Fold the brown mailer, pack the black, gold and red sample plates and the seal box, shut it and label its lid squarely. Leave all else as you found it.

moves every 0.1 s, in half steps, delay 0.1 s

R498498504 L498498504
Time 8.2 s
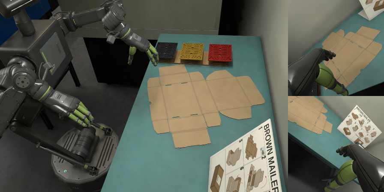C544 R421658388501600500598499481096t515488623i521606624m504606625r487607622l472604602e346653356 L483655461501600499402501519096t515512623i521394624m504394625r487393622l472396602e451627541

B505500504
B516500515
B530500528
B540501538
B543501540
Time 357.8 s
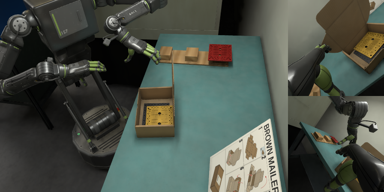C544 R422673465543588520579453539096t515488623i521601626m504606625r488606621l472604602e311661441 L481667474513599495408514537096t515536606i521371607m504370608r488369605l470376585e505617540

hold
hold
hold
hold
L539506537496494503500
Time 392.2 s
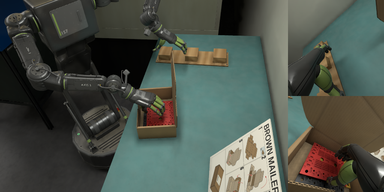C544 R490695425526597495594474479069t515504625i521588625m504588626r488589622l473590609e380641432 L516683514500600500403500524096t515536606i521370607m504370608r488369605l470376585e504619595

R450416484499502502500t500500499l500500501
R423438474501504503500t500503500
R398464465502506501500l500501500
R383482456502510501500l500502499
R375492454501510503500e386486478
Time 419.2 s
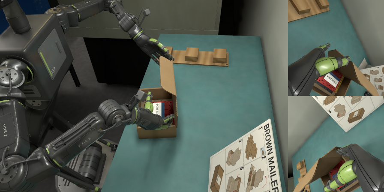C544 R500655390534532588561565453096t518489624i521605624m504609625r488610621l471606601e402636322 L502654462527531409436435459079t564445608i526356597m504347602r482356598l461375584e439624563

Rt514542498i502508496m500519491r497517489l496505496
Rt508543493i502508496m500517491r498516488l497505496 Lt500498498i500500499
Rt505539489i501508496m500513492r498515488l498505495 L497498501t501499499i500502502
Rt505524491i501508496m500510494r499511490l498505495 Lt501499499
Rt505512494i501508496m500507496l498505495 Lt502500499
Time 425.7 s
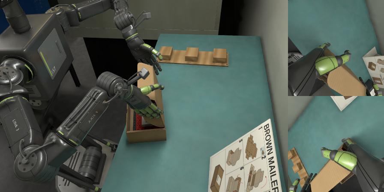C544 R489651410523538590540580456076t574559599i527643597m506656598r483647595l461624584e415634328 L490651444517539409458420458071t572438597i527356597m505347601r488358600l461372579e452617549

Ri500499501m499492509r497504494l500499501 Lt498501502r488498497l506507508
Rt502500499i499499502m497490511r496504493l500503496 L499496497t499500501r485496493l504508509
Ri499499502m496493509r499501499l499504494 Lt501500500r485496493l500504504
Rt501501499i498498502m495494507r501498503l499504494 Lt502501500r485497493l495500499
Rt501501499i499499501m495494508r502497504l500503496 Lt503501500r489497492l491495493
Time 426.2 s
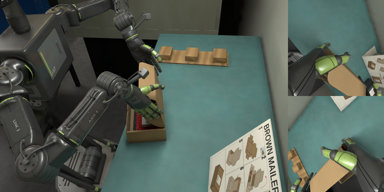C544 R489651410523539589540580455075t577559598i527643597m505655599r480650591l460624584e415634328 L490650442516538409458419459073t569440600i527356597m505347601r480352594l464382591e453617548

Ri500501499r502496505l501502498 Lt503501500r497496492l491494492
Rt501501499m498492510l501501499 Lt503501500r506495492l493492489
Ri501501499m501492509r501495505l501499502 Lt503501500r514495493l499492489
Rt499500500m503497504r501494506l501498503 Lt503501499r514497496l506497498
Rm504502497 Lt503501499r515500499l508502505
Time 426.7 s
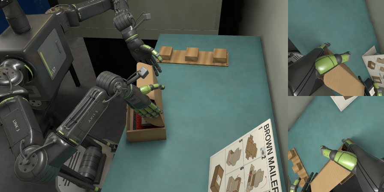C544 R489651410523539589540580455072t578561596i526644597m503653603r482645597l461626582e415634328 L490650442516538409457419459074t574441600i527356597m505347601r480347586l453373579e453617548

Rt498500501m504505492r500498502 Lr508504506l506504507
Rt497500501m502505492r499500501 Lt501500499r499507511
Rt497500501m499501499r497500501l500500499 Lt501499499m499500500r487509512
R496480500t497500501m498498503r496500501 L496478503t500498498r486509511l501501501
R493454496t498501501m498497504r496500500l500501498 L494454503t500498498r486507507
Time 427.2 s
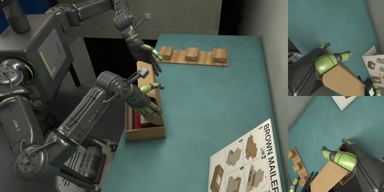C544 R488651411522538590540580456074t574561597i527644597m507656597r483645598l461624585e416634328 L490650443516538409457419459075t577442598i527356597m505347602r488353595l461376584e453617548

R492442482r498500499l497504494 L491442511t500498498r487508506l500500499
R489448462t499500501r501501498l496504495 L495446525t499497498r492506505l499499498
R490462440t500499501r503505493l498504494 L501458539t500498498r501503502
R491472424r504506493l501500500e457478474 L504468550t500498498r511497498l501497497
R493482442t501499500r501506493l503497504 L504480539t501499499r514493493l502497497
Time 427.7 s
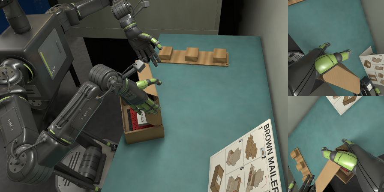C544 R487639403522538590540581456073t572561599i527644597m505653601r481644599l459626581e412629325 L490639448516537409457419460071t577438595i527356597m504347602r473360602l459378585e450613552

R497490476t502499500r500502498 L502492517t501499499r509495495l502500500
R499498497r499499501 Lr501498498l501501502
Rt502499500r499498502 Lt499500501r497500501l501501502
Rt502499500r500497503 Lt497501502r497501501
Rt502499499r500498502 Lt496502504
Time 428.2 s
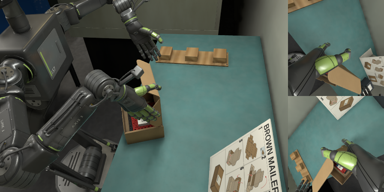C544 R486637395522537590540581457074t575559599i527644597m505653601r482647595l461623585e407627322 L491636453516537409458419459069t577436594i527356597m504347602r484354596l461376584e447612556

R488502498495494497500t502499499 L499500502501500498500t495502504
R458520488481474489500t501500499 L514512508501500494500t495502503
R433536481468456483500t501501499 L527524513500500491500t496502503
R423542478465450481500 L530528516500500488500t498501502
R423542483465448481500t500502499 L528526515500500488500t499500501
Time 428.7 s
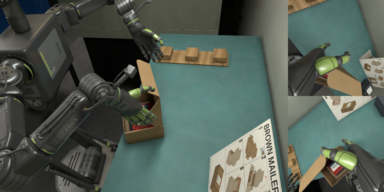C544 R478642392509548587553572455075t577559598i527644597m505653601r482645597l462623585e401627319 L494639454518537409454421459072t570439599i527356597m504347602r483355597l462376585e446614556

R429544493463448480500t500501499 L528526515501498489500t501500500
R439546503463448480500t500501499 L527524513500498491500t502501500
R453546522463448480500t500501499 L524520511500500491500t503501500
R466546541462448481500t500501499 L521518512499500493500t503501500e497506501
R476548555462448481500t500501499 L518516512499498493500t503502500e497504501
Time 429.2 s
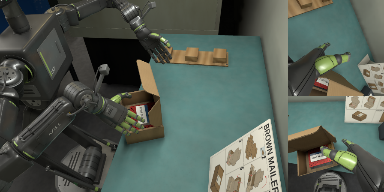C544 R460656391484575564584544469073t577561597i527644597m505653601r482645597l462623585e392626317 L502646457521536409447426459074t572441600i527356597m504347602r483355597l462376585e445618558

R482548561463448480500 L517514511499498493500t503502500
R485550565466448479500t499500500 L513516509501500494500t503501499
R489548565466450479500t498500501 L514512508501500494500
R492554564467454482500t497500502 L512508507
R496556562470458484500t497500502 L509508505499500497500t501499498
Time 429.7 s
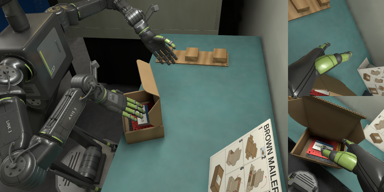C544 R455671405478595523597522503072t576562596i527644597m505653601r482645597l462623585e410634325 L507651460523535409443429458076t576442600i527356597m504347602r483355597l462376585e444620558

R499558556476464485500t497499502e560536553 L504504502499500497500t500498498
R502560549482474488500t497499502e547532547 Lt499497498
R515556536488484493500t498499502 L497496501t499497498
R529550523493490496500 Lt499497498
R534546512 Lt500498498
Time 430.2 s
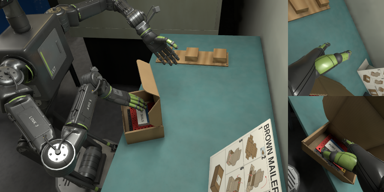C544 R457687419486599497595515528073t572561599i527644597m505653601r482645597l462623585e425644338 L509652460524534409442430459073t576440597i527356597m504347602r483355597l462376585e444622558

R536540506501500498500t501499500
R534526505t502499500 Lt501499499
R532514504t503499500 L496498498
R533504502501504498500 Lt501500499
R534498500501506498500t503499500 Lt500501500
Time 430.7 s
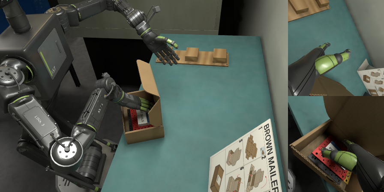C544 R467697421486599496594515530074t573559600i527644597m505652603r482645597l462623585e427648343 L509652460524534409442430459070t577437595i527356597m504347602r483355597l462376585e444622558

R537496500500506500500t503499500m498504497 Lt498501501
R538498498500506500500t502499499m497504497 Lt496501502
R535498499501506498500t502499499m496505495 Lt495501503
R533496498501506498500t501500498m496507491 Lt495500503
R533496498501506498500t500502498m497505492 Lt495500503
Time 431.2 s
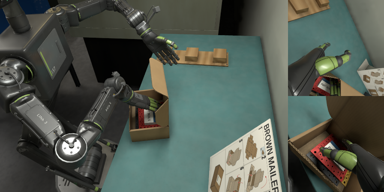C544 R477697421486599497596514525075t577558599i527644597m504652604r482645597l462623585e430648346 L509652460524534409442430459071t573438596i527356597m504347602r483355597l462376585e444622558

R535496499499508497500t499503498m498505492 Lt497501502
R535496499498508499500t498504498m501505492e516494516 Lt499501502
R530496499t499503498m502505493e516490513
R516496500501502498500t500502498m504505494 Lt502501500
R503498499m504501499 Lt503502500
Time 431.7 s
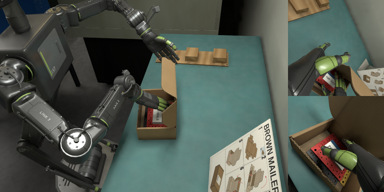C544 R486697421485599497597515519072t576562596i527644597m503655599r482645597l462623585e433647349 L509652460524534409442430459072t569439600i527356597m504347602r483355597l462376585e444622558

Rt501501499m503496506 Lt503502500
Rt501500499m502494508 Lt503501500
R491490500m499495507 Lt503501500
R468464500t499500500m497500500 Lt503501500
R449436497502502501500t497500502m497503497 Lt503501500
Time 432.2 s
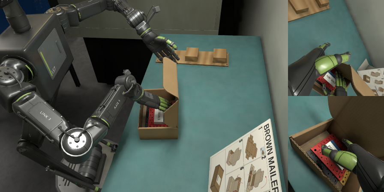C544 R486696421486599497597514519069t577563594i527644597m507650606r482645597l462623585e433646349 L509652460524534409442430459074t573441600i527356597m504347602r483355597l462376585e444622558

R444422485505508503500t496499503m498503496
R446420470511516506500t495499503 Lt502500499
R454422454518526508500t496498504
R463428439526536510500t496499503e450466438 Lt501499498
R472436423533544514500t497499502e429470429 Lt500498498
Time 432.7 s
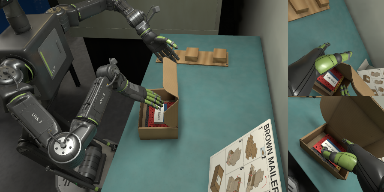C544 R473677416484598507598515509072t572562598i527644597m504653602r482645597l462623585e428640340 L509652461524534409442430459075t577442600i527356597m504347602r483355597l462376585e444622559

R481444414539550517500t499498502e415476430 Lt499497498
R485450412540552518500t501499501 Lt499497497
R494454419540554515500t502499500
R513460432540554515500t503499500 Lt500498498
R534466450539554517500t503498500 Lt501499499
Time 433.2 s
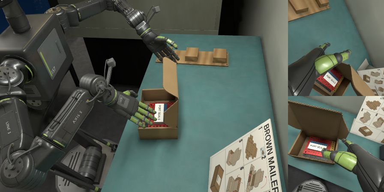C544 R469662396485586548591531472074t570560601i527644597m504653602r482645597l462623585e406633322 L509652460524534409442430459071t576438596i527356597m504347602r483355597l462376585e444622558

R559472471539554517500t503498500 Lt501499499
R577478485540552515500t503498500
R585480494540552515500
R586480497540554515500t502500499 Lt499501501
R585478499539554512500e544510524 Lt498502503
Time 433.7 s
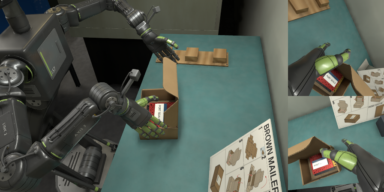C544 R487654389507561579563559449077t575557601i527644597m504653602r482645597l462623585e406634323 L509652460524534409442430458070t577437594i527356597m504347602r483355597l462376585e444622558

R574482498533548511500t500502499 Lt496502503e500496500
R539488499519528506500t500502498 Lt495501503
Rt500502498 Lt495500503
Rt500502498 Lt496500502
R496498500498500499500t499503498
